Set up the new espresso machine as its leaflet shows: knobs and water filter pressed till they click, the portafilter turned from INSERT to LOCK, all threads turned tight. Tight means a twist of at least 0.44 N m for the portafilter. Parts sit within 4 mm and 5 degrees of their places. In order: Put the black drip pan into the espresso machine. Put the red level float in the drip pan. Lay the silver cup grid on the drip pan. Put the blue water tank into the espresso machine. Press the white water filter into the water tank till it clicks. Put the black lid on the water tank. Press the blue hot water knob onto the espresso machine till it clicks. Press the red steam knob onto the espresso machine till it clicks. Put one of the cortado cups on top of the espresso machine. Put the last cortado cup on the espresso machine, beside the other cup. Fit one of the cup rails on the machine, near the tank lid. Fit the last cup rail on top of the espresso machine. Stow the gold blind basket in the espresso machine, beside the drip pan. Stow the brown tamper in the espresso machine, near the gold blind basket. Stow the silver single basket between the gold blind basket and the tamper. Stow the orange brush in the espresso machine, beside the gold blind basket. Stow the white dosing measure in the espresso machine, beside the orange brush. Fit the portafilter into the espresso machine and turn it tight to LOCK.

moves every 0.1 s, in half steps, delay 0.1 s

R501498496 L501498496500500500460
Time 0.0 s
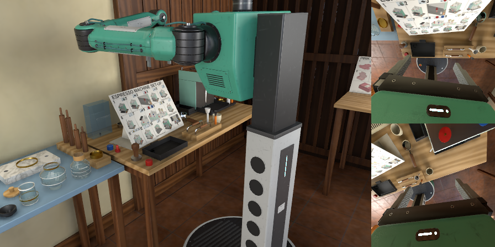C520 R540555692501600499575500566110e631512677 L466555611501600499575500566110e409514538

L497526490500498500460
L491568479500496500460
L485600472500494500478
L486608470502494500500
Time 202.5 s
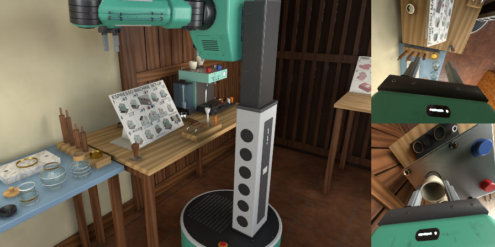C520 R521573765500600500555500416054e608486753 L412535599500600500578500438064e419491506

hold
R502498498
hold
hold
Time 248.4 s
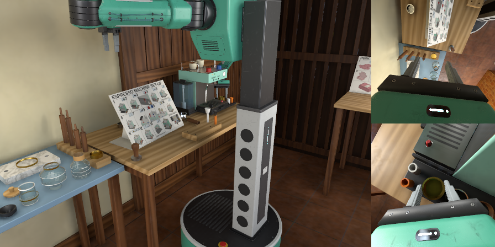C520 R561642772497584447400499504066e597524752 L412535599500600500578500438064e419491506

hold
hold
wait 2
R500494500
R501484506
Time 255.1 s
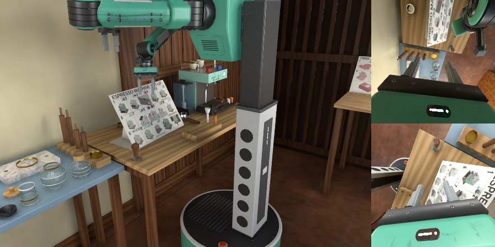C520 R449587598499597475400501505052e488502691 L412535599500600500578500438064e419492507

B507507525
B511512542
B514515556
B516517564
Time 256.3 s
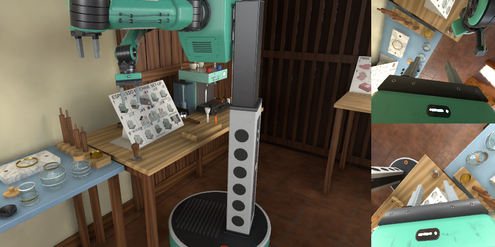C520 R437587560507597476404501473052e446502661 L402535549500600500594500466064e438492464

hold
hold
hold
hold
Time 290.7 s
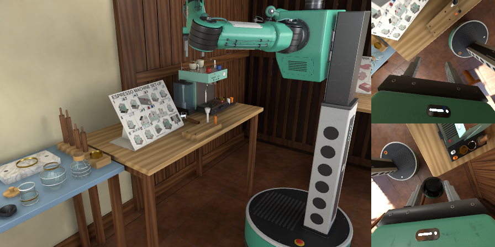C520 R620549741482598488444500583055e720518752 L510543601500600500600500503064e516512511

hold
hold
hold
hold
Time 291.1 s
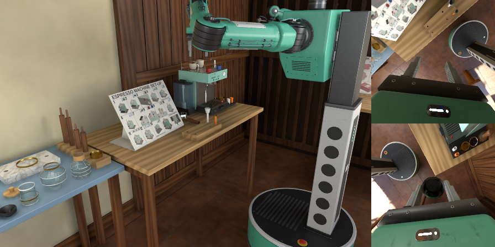C520 R624549741483598488445500584055e724518751 L512544601500600500600500502064e519512511

hold
hold
hold
hold
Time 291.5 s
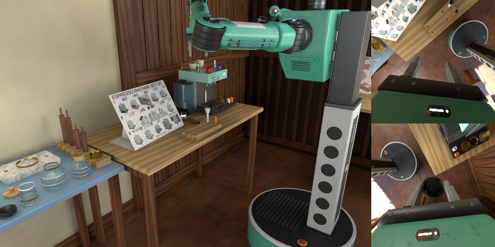C520 R624549741482598488445500584055e724518751 L513543601500600500600500502064e519512511

hold
hold
hold
R502506498e498510502 L502508498e498510502
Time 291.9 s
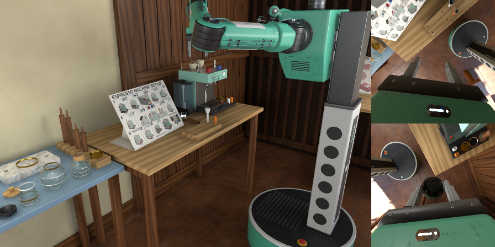C520 R624549741482598488445500584055e724518751 L512543601500600500600500502064e519512511

R502524498e498522502 L502524498e500522502
R500540498e498538502 L500540498e500538502
R500546498e498548502 L500546498e500548502
R500544498e496548501 L502544498e498548504
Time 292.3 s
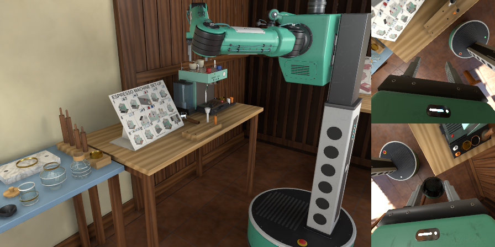C520 R624555741482598488445500584055e724522751 L512550601500600500600500502064e519516511

R502534498e496542501 L502536498e498542504
R502518498e496526501 L502518498e498526504
Le497510506
R502498498
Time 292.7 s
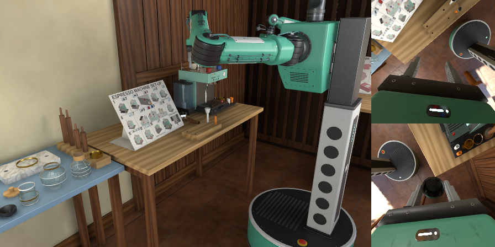C520 R624562741482598488445500584055e724531751 L512556601500600500600500502064e519525511

hold
hold
R472528517500504500500
R441556533500506500500
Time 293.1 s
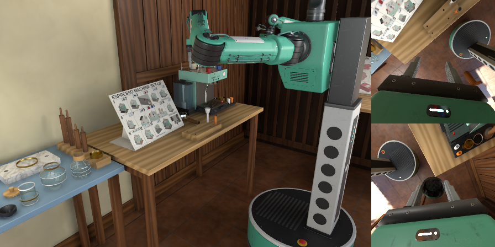C520 R622563742482598489446500584055e723531752 L513556601500600500600500502064e519525511

R424570541500508500500
R424568541500508502500
R426570539502510502500
R428568539502510502500
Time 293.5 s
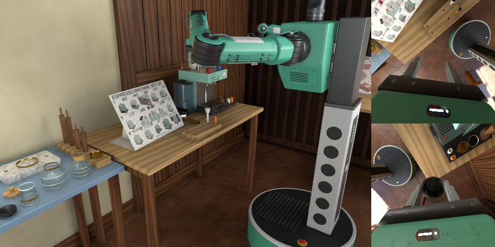C520 R608577750482598488450501587055e713534756 L512556601500600500600500502064e519525511

R428568539502508500500
R426568541500508500500
R426570541502510500500e424522510
R426570541502510502500
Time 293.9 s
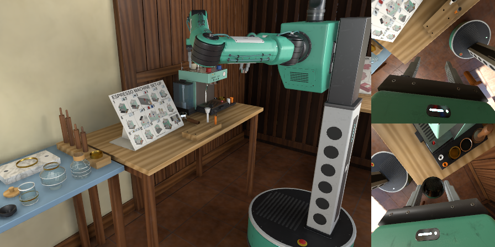C520 R593591758482598490456501590055e698540759 L512556601500600500600500502064e519525511

R426568541502508502500
R426570539500508502500
R426570539502508502500
R426568539502510500500
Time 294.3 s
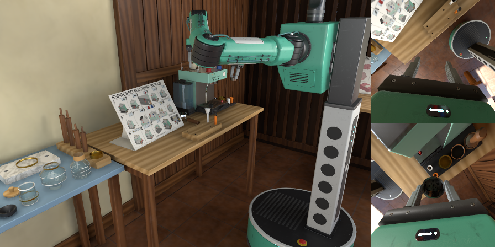C520 R577606766481598491461501592055e683546759 L512556601500600500600500502064e519525511

R426568541502510500500
R426570541502508502500
R426570541502508502500
R428568541500510502500
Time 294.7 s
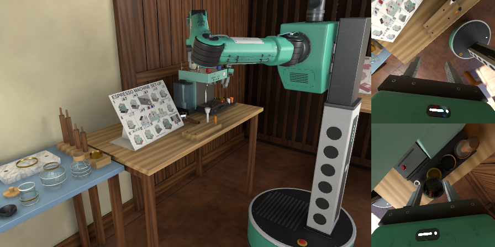C520 R562621775481598492467501594055e665553756 L512556601500600500600500502064e519525511

R433564538500510500500
R439560533502508500500
R457552523
R478542513
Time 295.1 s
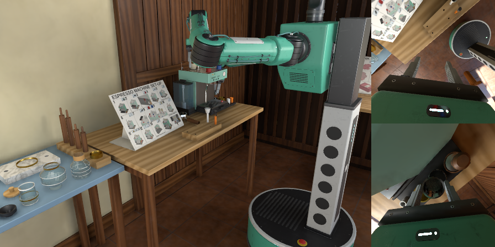C520 R548635782481598493472501596055e644560748 L512556601500600500600500502064e519525511

R493522505502502502500
hold
hold
hold
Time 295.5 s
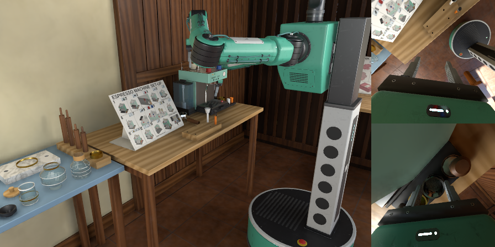C520 R546639783480598494473500596055e638562744 L512556601500600500600500502064e519525511

hold
hold
R500498500
hold
R500496500
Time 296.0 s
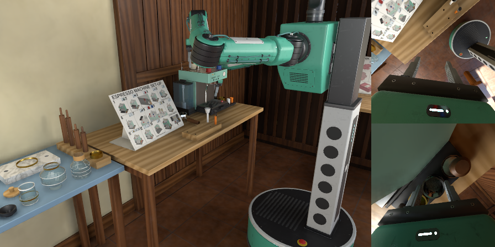C520 R546639783480598494473500596055e638562744 L512556601500600500600500502064e519525511

hold
hold
hold
R504500501
R506504501
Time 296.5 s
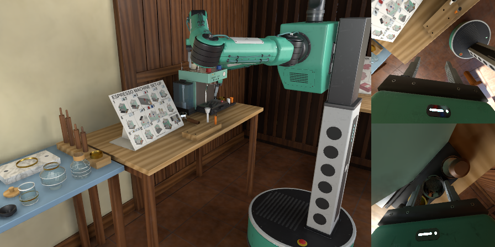C520 R546639784480598494473500596055e637562744 L512556601500600500600500502064e519525511

R506506501
R506508501
R506508499
R504508499500500498500
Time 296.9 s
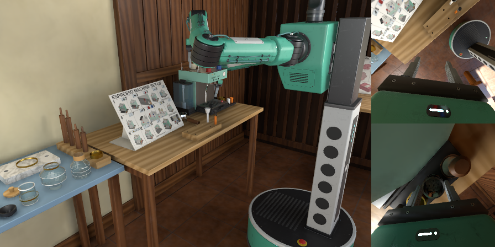C520 R546641784480598494473500596055e637563744 L512556601500600500600500502064e519525511

R504508499
R502508498
R502508498
R502508498
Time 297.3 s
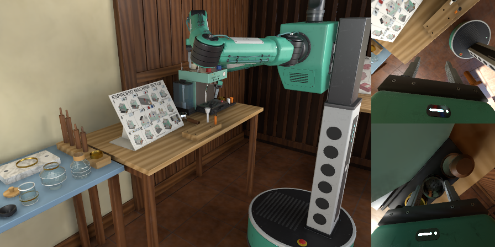C520 R546643784481598494473500596056e635564742 L512556601500600500600500502064e519525511

R504508499
R506508501
R508508501
R508508501
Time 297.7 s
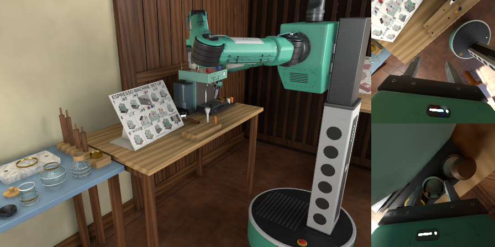C520 R546644784480598494473501596055e635564742 L512556601500600500600500502064e519525511

R502496498500500500500
R498490498
hold
hold
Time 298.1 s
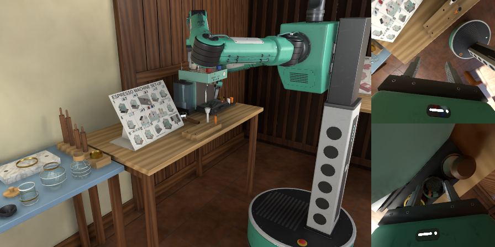C520 R546644784480598494473501596055e634565742 L512556601500600500600500502064e519526511

hold
R502496498
R502496498500500502511
hold
R502498498500500500500
hold
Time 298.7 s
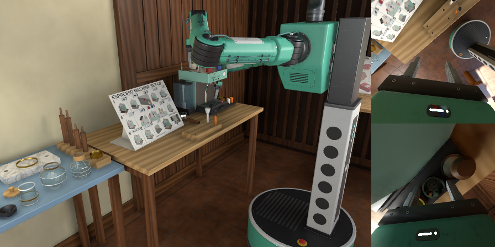C520 R546644784480598494473501596066e635564742 L512556601500600500600500502064e519525511

hold
hold
R506490499
R508476501
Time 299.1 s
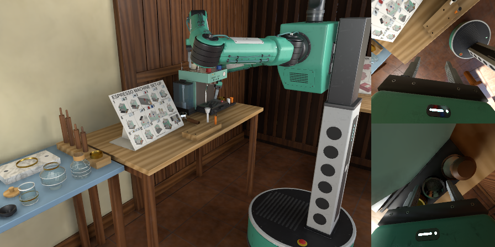C520 R546644784480598494473501596066e634564742 L512556601500600500600500502064e519525511

R512460502
R514446502
R512450502
R506472501
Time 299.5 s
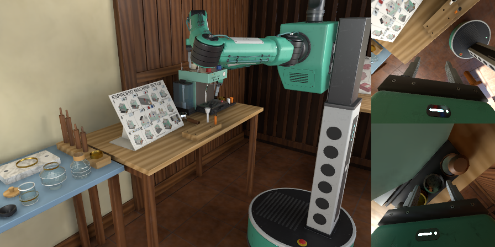C520 R547637784480598494473501596066e639561745 L512556601500600500600500502064e519525511

hold
R502500498
hold
R523482493500494498467
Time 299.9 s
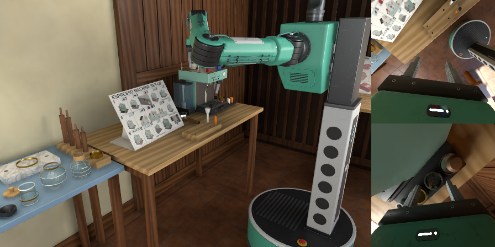C520 R548634784480598494473501596066e640560747 L512556601500600500600500502064e519525511

R557454483502486496500
R585432479503478494500
R594426474503476492500
R591428467503472490500
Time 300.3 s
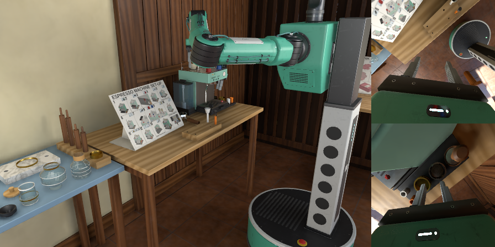C520 R557627782483598494465500594033e653556753 L512556601500600500600500502064e519525511

R586430459505470489500
R579432448505468489500
R573436435505464489500
R561440421508460487500
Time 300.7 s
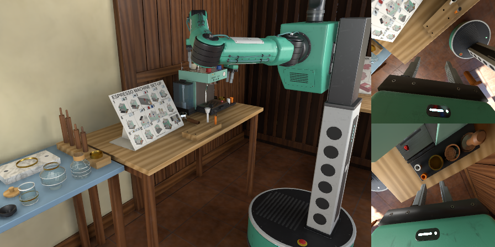C520 R575612774491600495446500584033e671548758 L512556601500600500600500502064e519525511

R546448409510458487500
R529458399510458487500
R514468393511458489500
R500476391511458489500e462484499
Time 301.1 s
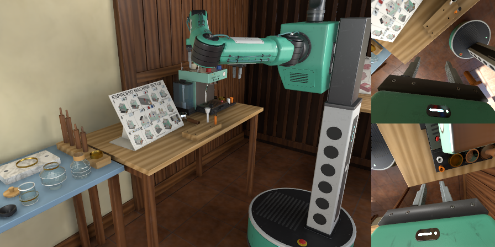C520 R585602756500600501424500565033e678543759 L512556601500600500600500502064e519525511

R490484390511460491500e446484497
R482488391513462494500
R480492389513462494500
R478492390513464494500
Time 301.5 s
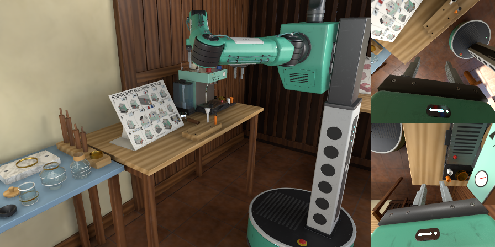C520 R583598733504599511409500540033e668540759 L512556601500600500600500502064e519526511

R478492390513464496500
R476492392512464498500
R476492392512464498500
R476492392512464500500
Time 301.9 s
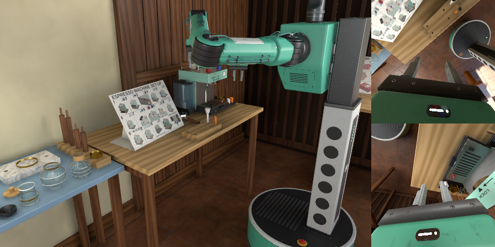C520 R578597710504598522401500515033e650540754 L512556601500600500600500502064e519526512

R476492392512462502500e405488456
R476492392512462502500e400480445
R476492392514464502500e397456436
R476494392514464504500e402460431
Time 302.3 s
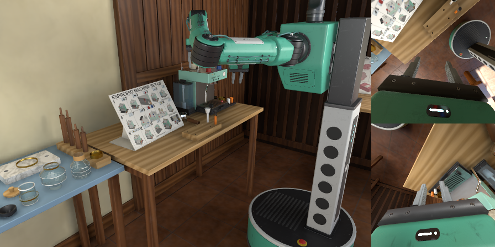C520 R572595687496595531401500487033e630537745 L512556601500600500600500502064e519526511

R474494392514462504500e409472426
R471502393511462505500e417492423
R467508393511460505500e420494415
R461520398513458508500
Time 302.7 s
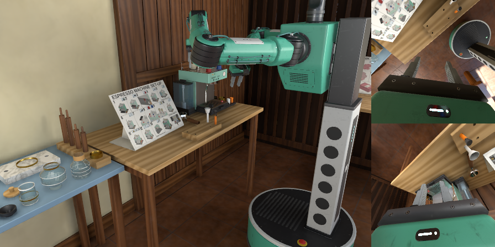C520 R565595662482591539409500458033e606530724 L512556601500600500600500502064e518526512

R458538406513458510500
R454558421511460509500
R449574443509462511500
R451586472507468509500e484554468
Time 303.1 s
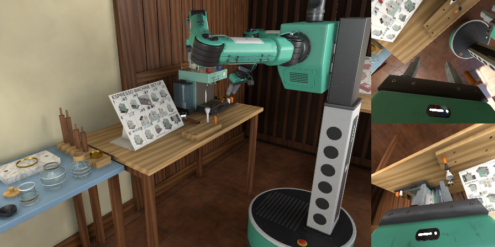C520 R557603645468586540423501436033e597532711 L512556601500600500600500502064e518525512

R456590494505476507500
R464578510503484506500
R474560515
R484538514500496502500
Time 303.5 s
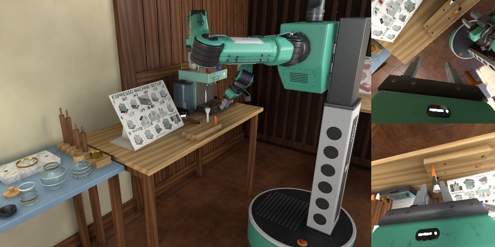C520 R547621642457582537436501423033e594542705 L512556601500600500600500502064e518525512

hold
hold
hold
R502498502
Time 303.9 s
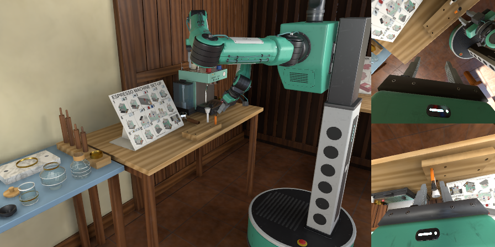C520 R545626643455582536438500422033e595545706 L512556601500600500600500502064e518525512

hold
hold
R502500502
hold
hold
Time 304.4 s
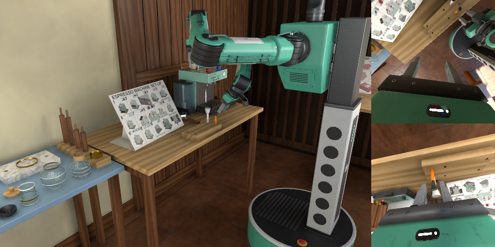C520 R545626643455582536438500422033e595545706 L512556601500600500600500502064e518525512

hold
R493514509
R482530518
R479538522500502500500
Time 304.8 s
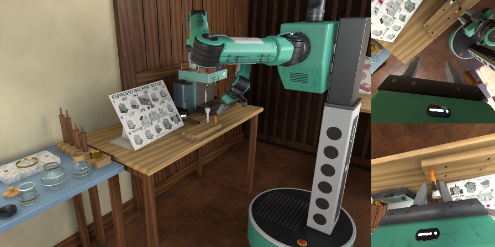C520 R543628645455582536438500422033e595546706 L512556601500600500600500502064e518525512

R479538520
R484534516
R486526512
R491520511
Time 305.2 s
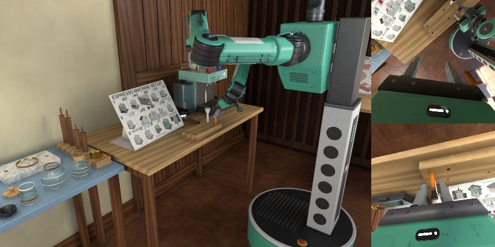C520 R539636648456582536437500422033e596550706 L512556601500600500600500502064e518525512

R493516509
R497510506
hold
hold
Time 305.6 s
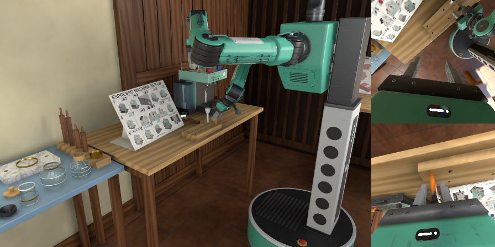C520 R537639650456582536437500422033e596552706 L512556601500600500600500502064e518525512

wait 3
R502496498
hold
R504498499
hold
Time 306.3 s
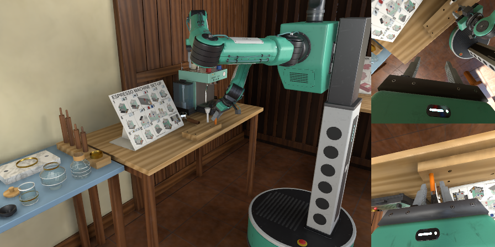C520 R537639650456582536437500422033e596552706 L512556601500600500600500502064e518525512

hold
R502498500500500500467
hold
hold
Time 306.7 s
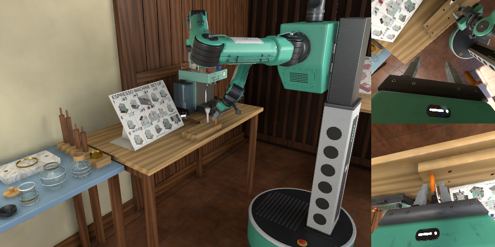C520 R537639650456582536437500422019e596552706 L512556601500600500600500502064e518525512

hold
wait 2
R502476500e496480501
R502454500
R502440500
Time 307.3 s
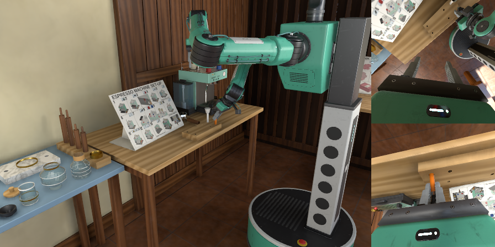C520 R537637650456582536437500422012e596551706 L512556601500600500600500502064e518525512

R509440505
R529442528
R549448555e533454561
R565458575
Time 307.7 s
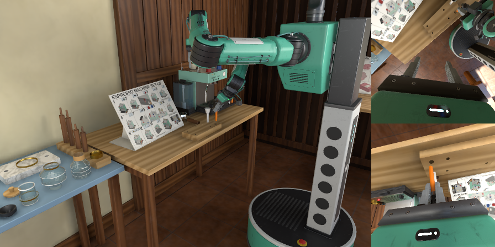C520 R541624653456582536437500422012e599541715 L512556601500600500600500502064e518526512

R572464582
R574470584500500500500e568466583
R572472584e573462578
R569472588e579466573
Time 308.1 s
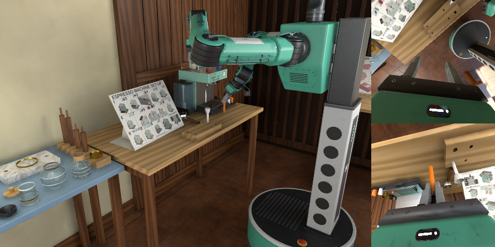C520 R553618668455582536437500422012e609535728 L512556601500600500600500502064e518526512

R569474590e589464574
R567480593500500500500e598470569
R560480598e605466564
R549488603e608474556
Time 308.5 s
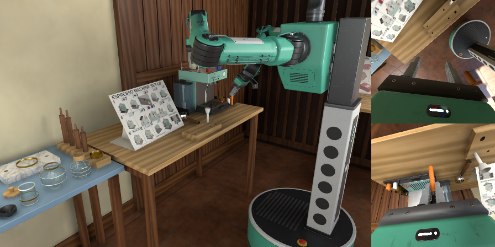C520 R567612687455582535438500422012e628527743 L512556601500600500600500502064e519526511

R539494606e609480548
R528504609e608488542
R520506611e599490531
R513508615
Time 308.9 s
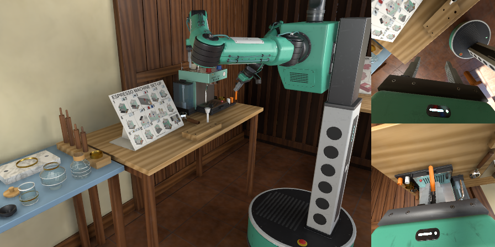C520 R575612709456582535437500422012e651523754 L512556601500600500600500502064e519525511

R510510614502500502500e594516522
R508510614e589524517
R506512614
R502512613e563522508
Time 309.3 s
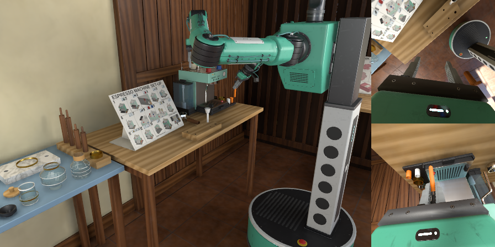C520 R577614733455582535438500422012e670525759 L512556601500600500600500502064e519525511

R500512611500500500500
R501514605
R500514595
R501518569
